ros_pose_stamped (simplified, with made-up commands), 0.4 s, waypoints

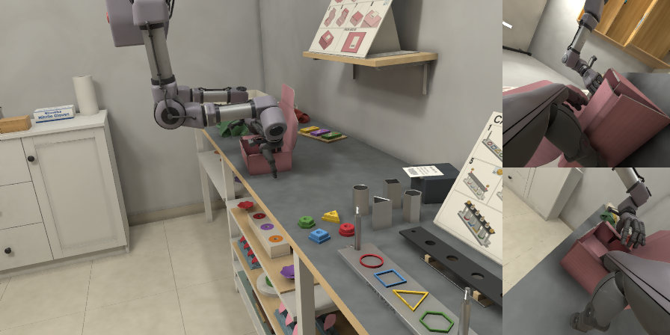R 361 -121 818, 12 2 -99, -3 100 1, 64, tips 15 7 124, 24 87 125, 5 86 125, -14 87 122, -36 87 109. L 399 102 866, 39 -53 -75, 6 83 -55, 96, tips 15 10 123, 26 -102 126, 5 -102 126, -16 -102 122, -39 -99 105. Base. Camera 49 -1466 1318, 17 93 -33, 98 -21 -8
right_pose: {position: {x: 0.3614, y: -0.1207, z: 0.8180}, orientation: {x: -0.015, y: 0.998, z: 0.008, w: 0.061}}
right_gripper: {position: 0.0641}
right_thumb: {thumb_x: 0.0146, thumb_y: 0.0074, thumb_z: 0.1240}
right_index: {index_x: 0.0241, index_y: 0.0868, index_z: 0.1254}
right_middle: {middle_x: 0.0050, middle_y: 0.0861, middle_z: 0.1252}
right_ring: {ring_x: -0.0143, ring_y: 0.0867, ring_z: 0.1217}
right_little: {little_x: -0.0364, little_y: 0.0866, little_z: 0.1093}
left_pose: {position: {x: 0.3985, y: 0.1022, z: 0.8661}, orientation: {x: -0.029, y: 0.936, z: -0.290, w: 0.199}}
left_gripper: {position: 0.0960}
left_thumb: {thumb_x: 0.0151, thumb_y: 0.0102, thumb_z: 0.1234}
left_index: {index_x: 0.0256, index_y: -0.1020, index_z: 0.1256}
left_middle: {middle_x: 0.0050, middle_y: -0.1022, middle_z: 0.1255}
left_ring: {ring_x: -0.0157, ring_y: -0.1016, ring_z: 0.1220}
left_little: {little_x: -0.0390, little_y: -0.0989, little_z: 0.1049}
base: {forward: 0.0000, left: 0.0000, turn_left: 0.000}

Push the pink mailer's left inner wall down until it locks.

right_pose: {position: {x: 0.3584, y: -0.1206, z: 0.8104}, orientation: {x: -0.016, y: 0.998, z: 0.001, w: 0.063}}
right_gripper: {position: 0.0671}
right_thumb: {thumb_x: 0.0147, thumb_y: 0.0074, thumb_z: 0.1240}
right_index: {index_x: 0.0252, index_y: 0.0923, index_z: 0.1255}
right_middle: {middle_x: 0.0050, middle_y: 0.0863, middle_z: 0.1252}
right_ring: {ring_x: -0.0145, ring_y: 0.0868, ring_z: 0.1217}
right_little: {little_x: -0.0363, little_y: 0.0874, little_z: 0.1093}
left_pose: {position: {x: 0.3962, y: 0.1085, z: 0.8813}, orientation: {x: -0.067, y: 0.890, z: -0.397, w: 0.212}}
left_gripper: {position: 0.0958}
left_thumb: {thumb_x: 0.0153, thumb_y: 0.0109, thumb_z: 0.1231}
left_index: {index_x: 0.0253, index_y: -0.1020, index_z: 0.1257}
left_middle: {middle_x: 0.0050, middle_y: -0.1025, middle_z: 0.1255}
left_ring: {ring_x: -0.0161, ring_y: -0.1019, ring_z: 0.1220}
left_little: {little_x: -0.0386, little_y: -0.0989, little_z: 0.1051}
base: {forward: 0.0000, left: -0.0001, turn_left: 0.000}
